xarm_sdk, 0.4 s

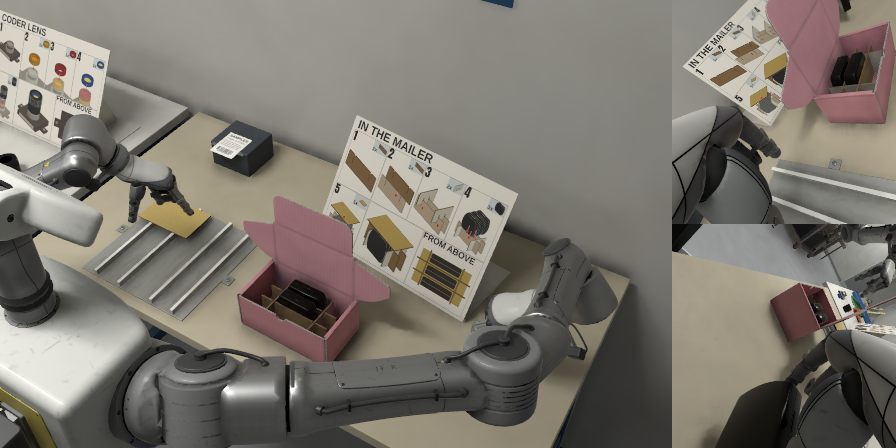R 663 -443 110, 32 18 -93, -39 92 4, 55, tips 11 1 134, 17 97 136, 7 49 67, -11 47 60. L 522 270 188, 0 -1 -100, -71 71 -1, 71, tips 9 9 133, 17 -110 135, 7 -47 80, -11 -43 71. Base. Camera -270 -674 1257, 61 39 -68, 53 -85 -1
right.set_servo_cartesian([663.0, -442.7, 110.2, 177.3, 21.7, -157.9])
right.set_gripper_position(453)
right.move_thumb(10.6, 1.5, 133.8)
right.move_index(17.4, 97.1, 135.6)
right.move_middle(7.1, 48.7, 67.5)
right.move_ring(-10.9, 46.8, 60.2)
left.set_servo_cartesian([521.6, 270.1, 187.6, -179.6, -0.2, -134.8])
left.set_gripper_position(580)
left.move_thumb(8.9, 8.6, 133.5)
left.move_index(16.6, -110.1, 135.0)
left.move_middle(6.7, -46.8, 79.6)
left.move_ring(-11.0, -43.3, 70.8)
base.move(0.0, 0.0, 0.0)

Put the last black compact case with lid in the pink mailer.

right.set_servo_cartesian([645.5, -416.5, 122.4, 177.4, 21.9, -160.0])
right.set_gripper_position(327)
right.move_thumb(10.5, 25.4, 133.8)
right.move_index(17.8, 74.2, 134.6)
right.move_middle(7.1, 47.9, 68.1)
right.move_ring(-10.9, 46.1, 60.4)
left.set_servo_cartesian([519.7, 270.2, 188.7, -179.5, -0.1, -134.8])
left.set_gripper_position(577)
left.move_thumb(9.4, 8.1, 133.4)
left.move_index(16.6, -110.2, 135.1)
left.move_middle(6.7, -46.6, 79.2)
left.move_ring(-11.0, -43.3, 70.4)
base.move(0.2, 0.0, 0.0)
